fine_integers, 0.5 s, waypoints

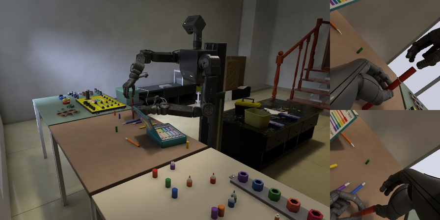R 596 88 158, -2 -1 -100, 91 42 -3, 26, tips 12 20 104, 20 58 105, 6 59 105, -8 34 55, -18 33 50. L 575 85 76, 69 -73 1, -73 -69 4, 7, tips 13 -30 104, 20 -49 105, 5 -49 105, -9 -36 47, -18 -35 42. Base. Camera 949 1436 517, -39 -87 -31, -91 41 0
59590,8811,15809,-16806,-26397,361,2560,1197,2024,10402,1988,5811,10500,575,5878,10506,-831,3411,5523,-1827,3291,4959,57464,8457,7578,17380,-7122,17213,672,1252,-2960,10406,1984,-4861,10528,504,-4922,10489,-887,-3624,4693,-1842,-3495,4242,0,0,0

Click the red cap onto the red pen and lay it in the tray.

59684,8805,14058,-16821,-26410,348,2505,1316,2002,10488,1990,5792,10487,578,5885,10503,-836,3402,5485,-1809,3301,4961,57420,8424,7624,17336,-7178,17278,0,1400,-4427,9840,1906,-4178,10330,464,-4231,10191,-857,-3603,4675,-1810,-3496,4239,1,8,0
